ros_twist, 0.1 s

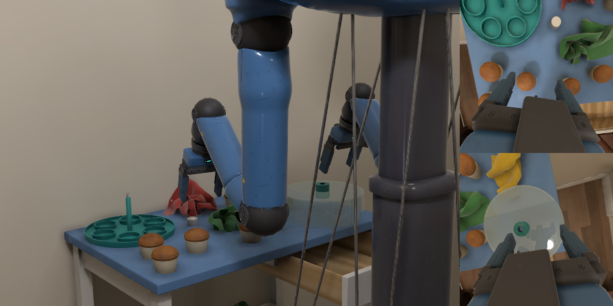R 417 -301 967, 39 0 -92, -1 -100 0, 94. L 424 158 963, 34 -7 -94, -19 -98 0, 84. Base. Camera -984 1012 1401, 81 -55 -20, -56 -83 -3

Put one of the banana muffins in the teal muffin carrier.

right_twist: {linear: {x: 0.000, y: 0.000, z: 0.000}, angular: {x: 0.00, y: 0.00, z: 0.00}}
right_gripper: {position: 0.094}
left_twist: {linear: {x: -0.006, y: 0.198, z: -0.019}, angular: {x: 0.07, y: 0.08, z: -0.48}}
left_gripper: {position: 0.084}
cmd_vel: {linear: {x: 0.000, y: 0.000}, angular: {z: 0.00}}
